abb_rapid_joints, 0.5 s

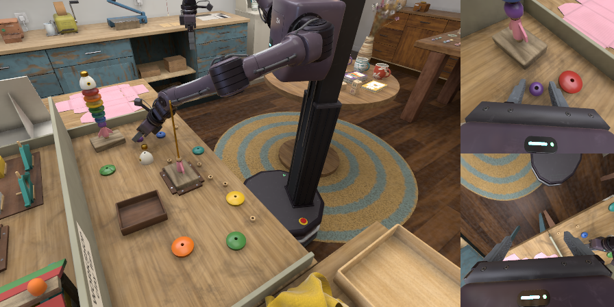R joints -35 138 50 109 -79 36 146, 460 -220 308, 1 -1 -100, -1 100 -1, 110. L joints 80 25 -113 71 -21 -20 -70, 708 84 25, 66 -24 -71, -34 -94 0, 48. Torso joints 721. Camera 434 1017 626, -10 -78 -61, -99 12 0
T_ROB_R: MoveAbsJ [-34.6,138.1,49.7,108.7,-78.6,36.1,146.0], vmax, fine, tool0;
T_ROB_R: g_MoveTo 110.0;
T_ROB_L: MoveAbsJ [80.5,24.8,-112.7,70.9,-20.6,-19.5,-69.7], vmax, fine, tool0;
T_ROB_L: g_MoveTo 47.6;
Set_torso [720.8];

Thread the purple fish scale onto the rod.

T_ROB_L: MoveAbsJ [79.5,24.3,-113.1,69.8,-19.4,-19.3,-70.2], vmax, fine, tool0;
T_ROB_L: g_MoveTo 27.6;
